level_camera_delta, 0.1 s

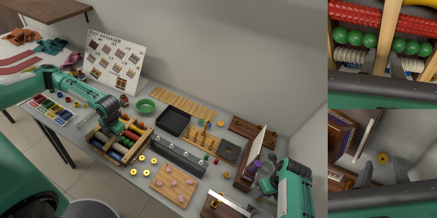R 439 734 247, 0 100 0, 99 0 15, 40. L -184 724 486, -1 100 -1, 85 1 -52, 28. Base. Camera 780, 5 73 69, 100 -6 0

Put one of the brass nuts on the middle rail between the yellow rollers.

R501522500 L500494501500500500510 B500500500
